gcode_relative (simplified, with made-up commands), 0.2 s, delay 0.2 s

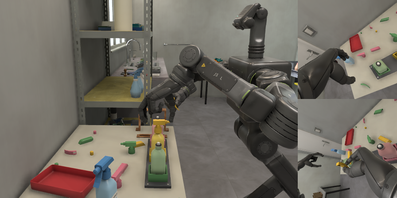R 353 24 250, -6 100 -5, 91 4 -41, 0, tips 16 36 124, 17 53 125, 6 45 63, -10 43 56, -22 42 51. L 429 328 292, 0 0 -100, -100 0 0, 68, tips 15 -5 124, 24 -88 125, 6 -89 125, -10 -40 66, -22 -39 59. Base. Camera 444 1092 564, 2 -97 -26, -100 -2 0

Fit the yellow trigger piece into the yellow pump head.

T1 G91 G1 X5.7 Y11.8 Z-24.1 A0.0 B0.0 C0.0 S0.5
T2 G91 G1 X0.2 Y0.3 Z-0.2 A0.0 B0.0 C0.0 S68.1
